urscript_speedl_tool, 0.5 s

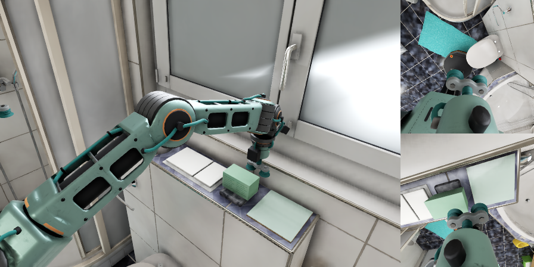R 181 538 666, 0 100 0, 73 0 -68, 40. L -519 336 633, 0 100 0, 100 0 4, 40. Camera 668, 0 52 85, 100 -1 0

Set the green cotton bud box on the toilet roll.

speedl(in_tool([0.002, -0.006, 0.078, 0.00, 0.00, 0.00]), a=5) # right
rq_move(255) # right
speedl(in_tool([0.000, 0.000, 0.000, 0.00, 0.00, 0.00]), a=5) # left
rq_move(0) # left
